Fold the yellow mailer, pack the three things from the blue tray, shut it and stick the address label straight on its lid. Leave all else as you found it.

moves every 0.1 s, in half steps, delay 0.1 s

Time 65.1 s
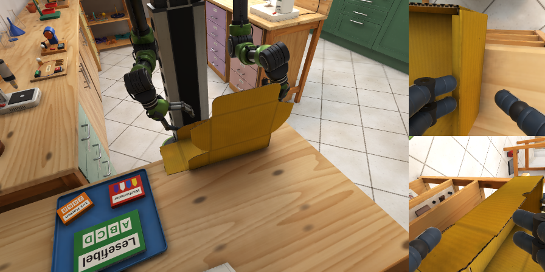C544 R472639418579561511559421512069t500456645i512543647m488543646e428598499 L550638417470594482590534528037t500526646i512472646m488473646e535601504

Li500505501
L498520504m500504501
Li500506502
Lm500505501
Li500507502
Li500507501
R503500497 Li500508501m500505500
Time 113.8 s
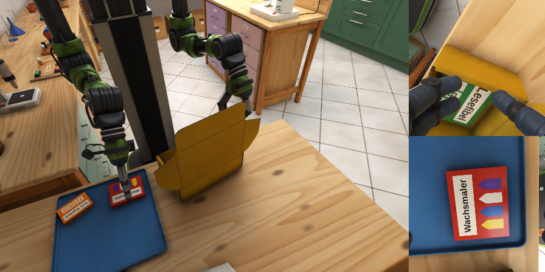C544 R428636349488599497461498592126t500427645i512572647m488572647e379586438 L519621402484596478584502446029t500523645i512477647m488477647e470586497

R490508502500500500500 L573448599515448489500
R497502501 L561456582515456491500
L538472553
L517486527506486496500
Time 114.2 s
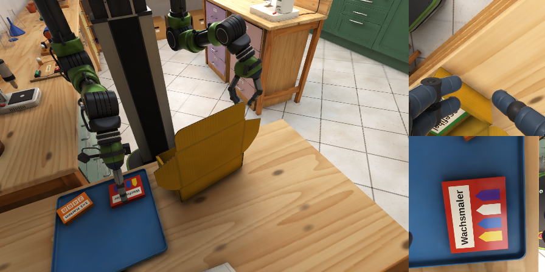C544 R427637349488599497461498592126t500427645i512572647m488572647e378586438 L529614416493598482595501468029t500523645i512477647m488477647e468586498

hold
hold
L499498502
Rt500505500i500496500m500496500
Rt500512500i500488500m500488500
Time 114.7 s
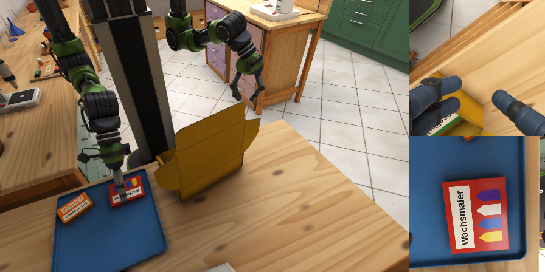C544 R427637349488599497461498592126t500427645i512572647m488572647e378586438 L530613417495598483595500470029t500523645i512477647m488477647e468586498

Rt500512500i500489500m500488500
Rt500511500i500489500m500489500
Rt500504500i500498500m500498500
Rt500516501i500489501m500489501
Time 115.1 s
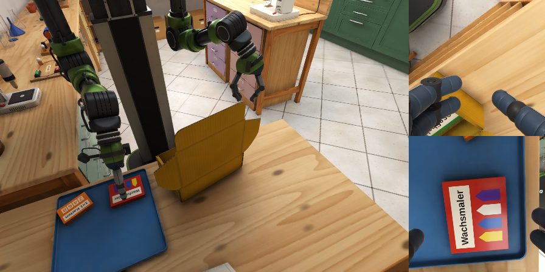C544 R427637349488599497461498592100t500441646i512558647m488558647e378586438 L530613417495598483595500470029t500523645i512477647m488477647e468586498

Rt500501500i500500499m500499500
Rt500513500i500490500m500490500
Rt500495499i500501499m500502499
hold
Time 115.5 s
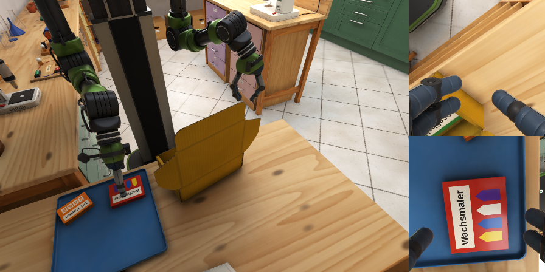C544 R427637349488599497461498592084t500451646i512552647m488551647e378586438 L530613417495598483595500470029t500523645i512477647m488477647e468586498

hold
hold
R499504502
R499528502
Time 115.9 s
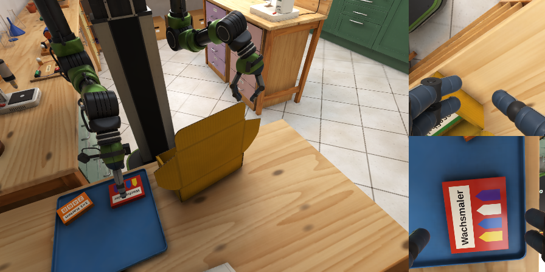C544 R427637349488599497461498592093t500444645i512554646m488555646e378586438 L530613417495598483595500470029t500523645i512477647m488477647e468586498

R499556502
R497566501
R497562501
R497552501498500499500
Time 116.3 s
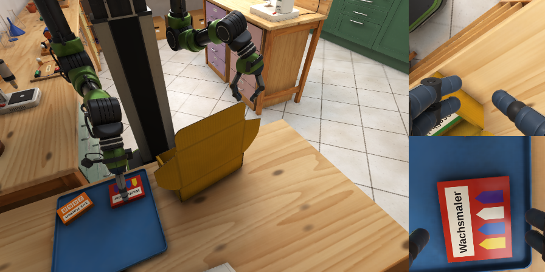C544 R427645349488599497461498592093t500444645i512554646m488555646e378586438 L530613417495598483595500470029t500523645i512477647m488477647e468586498

R499542502
R499528502
R499514502
hold
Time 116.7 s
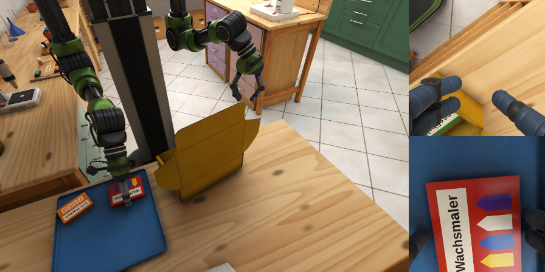C544 R427652349488599496461499592093t500444645i512554646m488555646e378586438 L530613417495598483595500470029t500523645i512477647m488477647e468586498

hold
hold
Rt500505500i500495500m500495500
hold
Rt500505500i500494500m500494500
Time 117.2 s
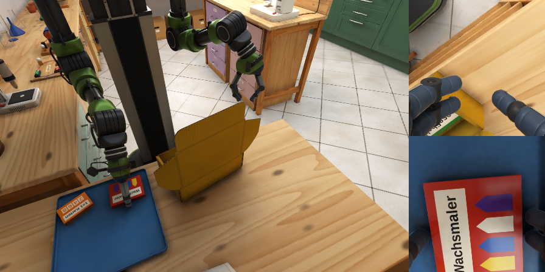C544 R427652349488599496461499592089t500446645i512552646m488553646e378586438 L530613417495598483595500470029t500523645i512477647m488477647e468586498

Rt500505500i500494500m500494500
Rt500505500m500494500
Rt500503500i500498500m500498500
Rt500510500i500493500m500493500
Rt500517499i500488500m500488500
R499496502t500519499i500486500m500486500
R499488502t500519499i500484500m500484500
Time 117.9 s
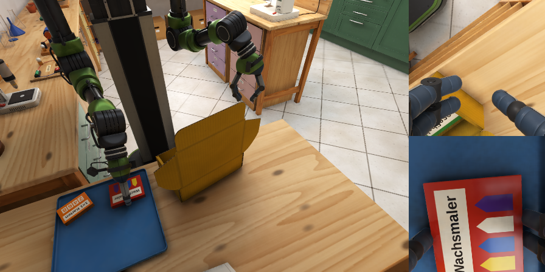C544 R427652349488599496461499592080t500452645i512549646m488548646e378586438 L530613417495598483595500470029t500523645i512477647m488477647e468586498

R499476502
R499448502
R504420502500502500500i500484499
R523398501500504500500
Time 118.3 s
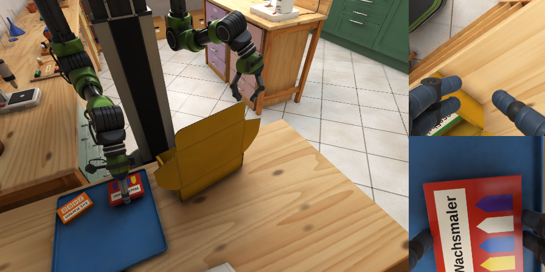C544 R427646349488599496462499592080t500452645i512548647m488548647e378586439 L530613417495598483595500470029t500523645i512477647m488477647e468586498

R546394504
R574410514500504500500
R597434528
R610460543500498500500
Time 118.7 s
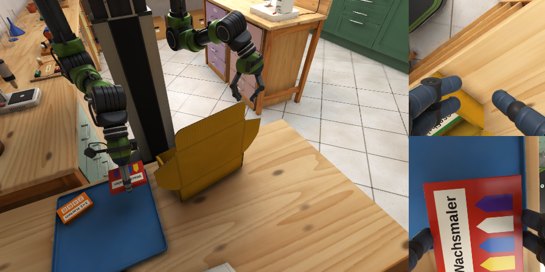C544 R437631350488599496463499593080t500452645i512548647m488548647e382586435 L530613417495598483595500470029t500523645i512477647m488477647e468586498

R615478551500494500500
R615492558500490500500
R613500561500488500500
R611502561500488500500
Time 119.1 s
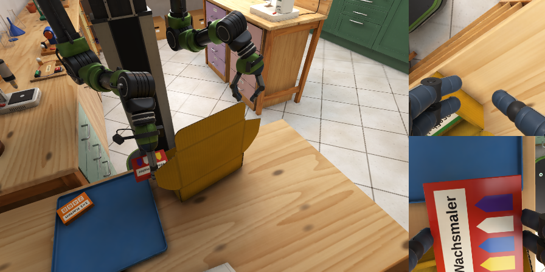C544 R455629359488599496460499591080t500452645i512548647m488548647e389585432 L530613417495598483595500470029t500523645i512477647m488477647e468586498

R610502562501488498500
R610502562501488498500
R610502562501488498500
R612504563500488500500
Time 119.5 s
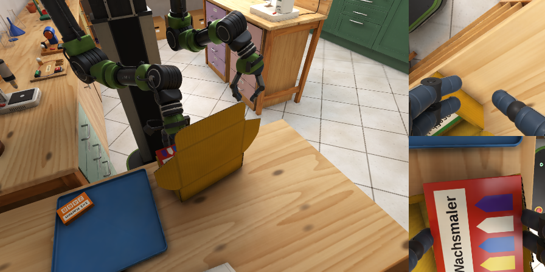C544 R473630368488599495454499589080t500452645i512548647m488548647e397583431 L530613417495598483595500470029t500523645i512477647m488477647e468586498

R610504562500488500500
R610502562501488498500
R606502558501490498500
R575500543501492498500
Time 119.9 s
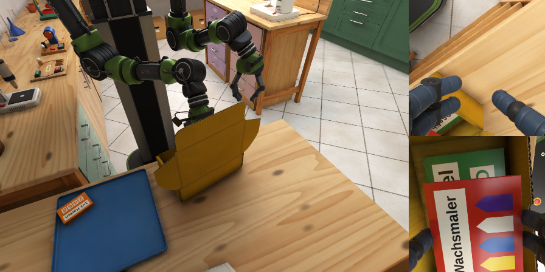C544 R491631378488599494448499585080t500452645i512548647m488548647e409579430 L530613417495598483595500470029t500523645i512477647m488477647e468586498

R542498524
hold
R501498503
hold
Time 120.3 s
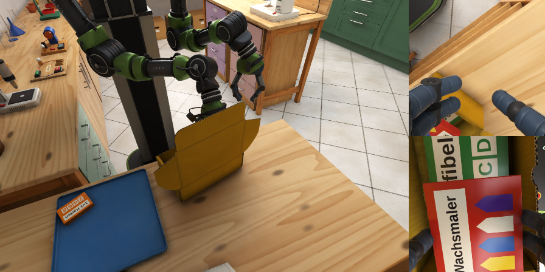C544 R496631381489599494446499584080t500452645i512548647m488548647e412577430 L530613417495598483595500470029t500523645i512477647m488477647e468586498

hold
R501532498
R502562494
R502584494
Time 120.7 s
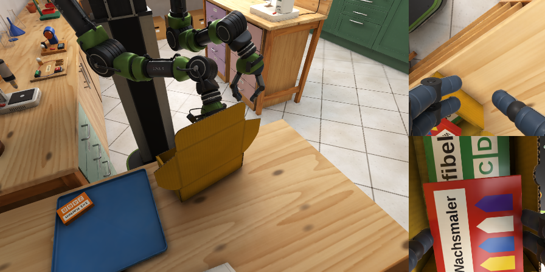C544 R497635381489599494446499584080t500452645i512548647m488548647e413577430 L530613417495598483595500470029t500523645i512477647m488477647e468586498

R501584494
R499570497
R498556499
R497534501 L497498501
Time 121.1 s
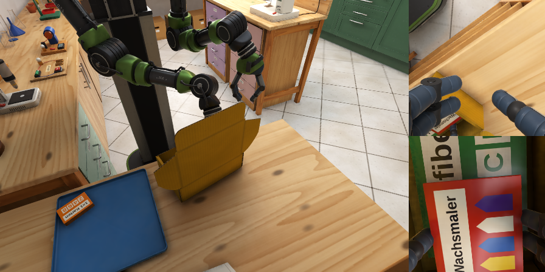C544 R497647380489599495446499584080t500452645i512548647m488548647e415576429 L530613417495598483595500470029t500523645i512477647m488477647e468586498

hold
hold
R499500502501500498500
hold
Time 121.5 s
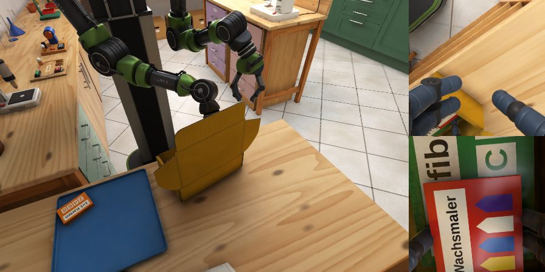C544 R497649380489599495446499584080t500452645i512548647m488548647e415575429 L530613417495598483595500470029t500523645i512477647m488477647e468586498

hold
Rt500509500i500492500m500492500
Rt500499500i500500501m500499500
Rt500499500i500502500m500502500
Rt500498500i500503500m500503500
Rt500497500i500504500m500504500
Rt500492500i500507500m500508500
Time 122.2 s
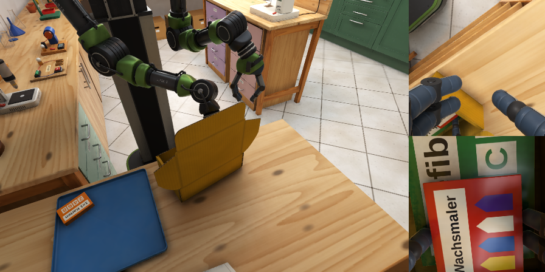C544 R497649380489599495446499584086t500448645i512551647m488551647e415575429 L530613417495598483595500470029t500523645i512477647m488477647e468586498

Rt500493500i500505500m500509500
Rt500496500m500508500
Rm500505500
Rm500499500
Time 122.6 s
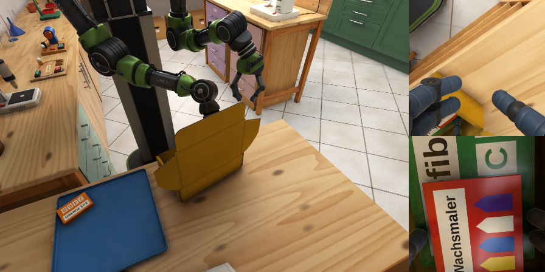C544 R497649380489599495446499584099t500442645i512556647m488560647e415576429 L530613417495598483595500470029t500523645i512477647m488477647e468586498

R498482499m500497500
R498456499
R496422498
R496392500
R475388492500506500500
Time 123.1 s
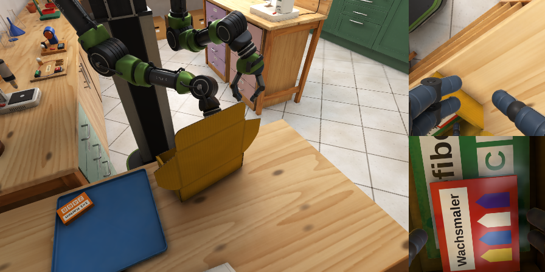C544 R497642379490599495446499584097t500442645i512556647m488557647e413576429 L530613417495598483595500470029t500523645i512477647m488477647e468586498

R443408476500516500500
R407442458501528498500
R383472448501536498500
R371488441499540497500
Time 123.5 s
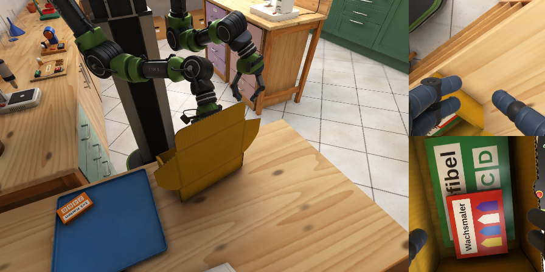C544 R489628375490599496454499589097t500442645i512556647m488557647e406580430 L530613417494598483595500470029t500523645i512477647m488477647e468586498

R365496438499540497500
R365500438499540497500
R365500438499540497500
R365502438499540497500
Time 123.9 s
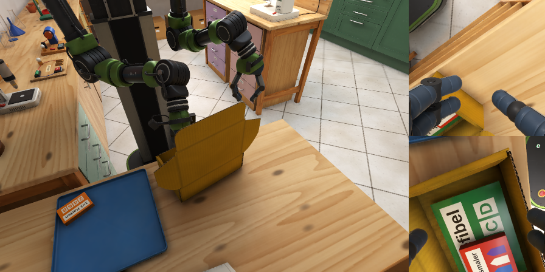C544 R468628365492600498475500597097t500442645i512556647m488557647e395583431 L530613417495598483595500470029t500523645i512477647m488477647e468586498

R365502438499542497500
R363504439499542497500
R365506440499544497500
R364510442500546496500
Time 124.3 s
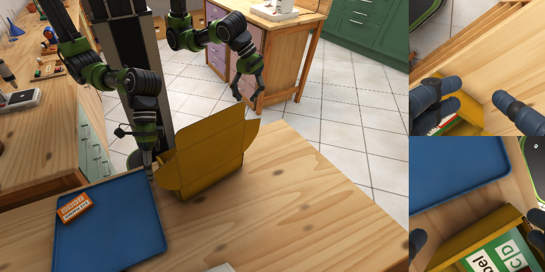C544 R447628355493600499498501600097t500442645i512556647m488557647e387585432 L530613417495598483595500470029t500523645i512477647m488477647e468586498

R366514443500550496500
R365518445500552496500
R364522446499554497500
R363526448499556497500
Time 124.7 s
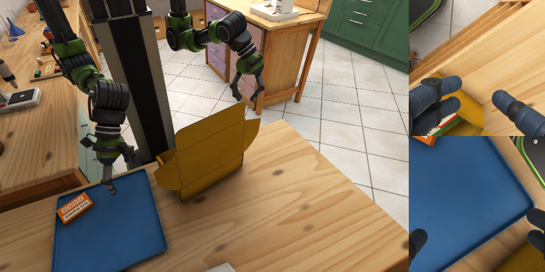C544 R425631346497600501525500597097t500442645i512556647m488557647e382585432 L530613417495598483595500470029t500523645i512477647m488477647e468586498

R365528449497558497500
R366528447498558495500
R366528447498558495500
R388522457499548497500
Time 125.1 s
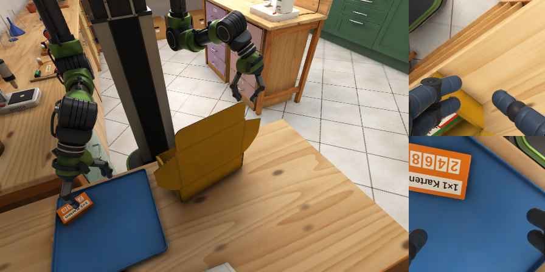C544 R404635337500600501554499584097t500442645i512556647m488557647e380585430 L530613417495598483595500470029t500523645i512477647m488477647e468586498

R427514473498532499500
hold
hold
hold
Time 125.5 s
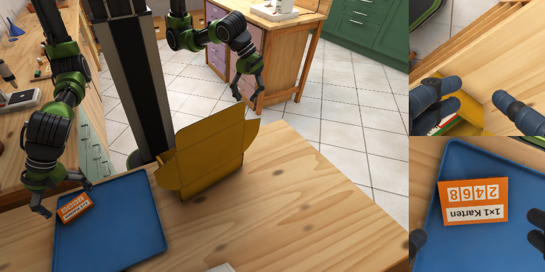C544 R392638332501600501568498573097t500442645i512556647m488557647e379585427 L530613417495598483595500470029t500523645i512477647m488477647e468586498

hold
R499500502
hold
hold
R501500503
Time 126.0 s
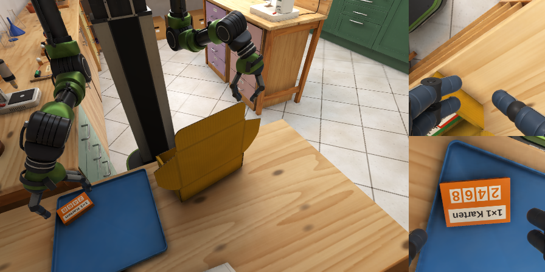C544 R392638332501600501568499573097t500442645i512556647m488557647e379585427 L530613417495598483595500470029t500523645i512477647m488477647e468586498

hold
hold
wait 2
R501528503500486500500t500498500i500503500m500502500
R504554502500476500500
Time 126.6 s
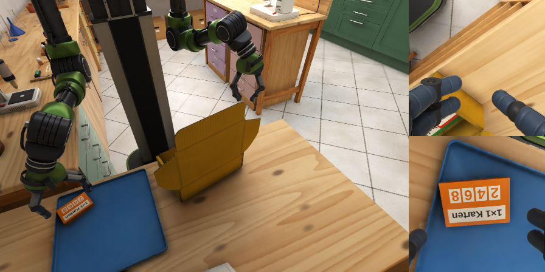C544 R393638332501600501568499573097t500442645i512556647m488557647e379585428 L530613417495598483595500470029t500523645i512477647m488477647e468586498

R503568503502474501500
R503562503500482500500
R501550503
R501540503
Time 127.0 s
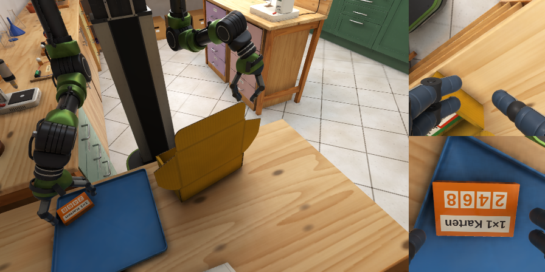C544 R393648332500600502558498581101t500441645i512559647m488559647e379585429 L530613417495598483595500470029t500523645i512477647m488477647e468586498

R499526502
R499514502500498500500
hold
hold
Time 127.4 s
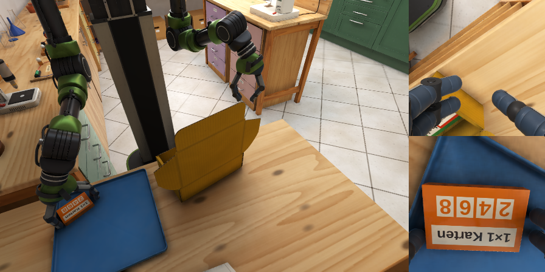C544 R393652333501600501557498582101t500441645i512559647m488559647e379585428 L530613417495598483595500470029t500523645i512477647m488477647e468586498

hold
Rt500505500i500497500m500496500
Rt500506500i500496500m500495500
Rt500506500i500496500
Rt500506500i500496500m500495500
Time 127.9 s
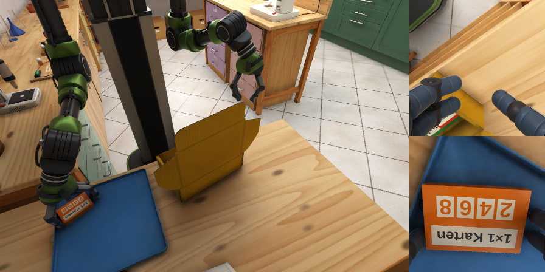C544 R393653333501600502557498582094t500445645i512556647m488555647e379585428 L530613417495598483595500470029t500523645i512477647m488477647e468586498

Rt500506500i500496500m500495500
Rt500501500i500501500m500495500
Ri500501500m500499500
Rt500508500i500495500m500496500
Rt500515500i500489500m500491500
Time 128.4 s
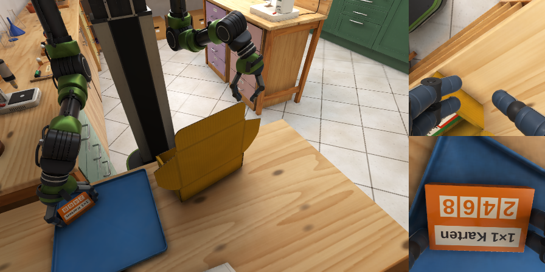C544 R393653333501600501557498582089t500447645i512555647m488552647e379585428 L530613417495598483595500470029t500523645i512477647m488477647e468586498

Rt500520499i500485500m500486500
R500498500m500486500
R499488502t500520499i500484500m500484500
R499474502
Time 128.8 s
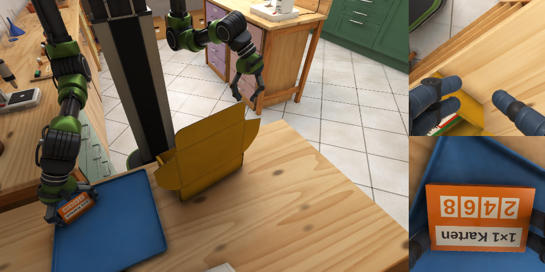C544 R393652332500600502557498582086t500450645i512554646m488551646e379585428 L530613417495598483595500470029t500523645i512477647m488477647e468586498

R503440503t500519499
R511412505500496500500
R542406518500482500500
R576420535500464500500
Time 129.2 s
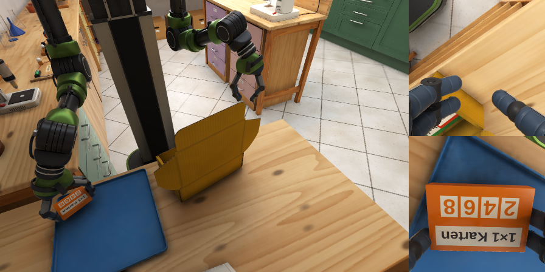C544 R395641333501600501555499583085t500450645i512554646m488551646e379585430 L530613417495598483595500470029t500523645i512477647m488477647e468586498

R610440549500450500500
R626454556501442498500
R633462559501440498500
R635468560501438498500
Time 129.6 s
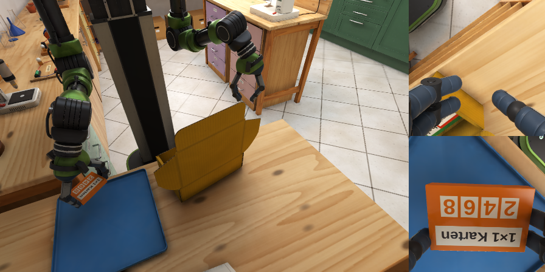C544 R414633341500600501529499596085t500450645i512554646m488551646e379586434 L530613417495598483595500470029t500523645i512477647m488477647e468586498

R635474560501438498500
R633478559501438498500
R632484558501438498500
R630490558501440498500
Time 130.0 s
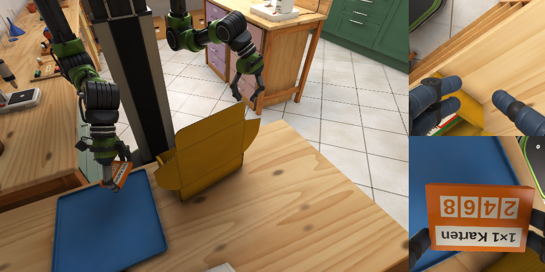C544 R435629350499600501495499600085t500450645i512554646m488551646e382586435 L530613417495598483595500470029t500523645i512477647m488477647e468586498

R630496558501440498500
R629500555501442498500
R627504554501442498500
R625504553501442498500
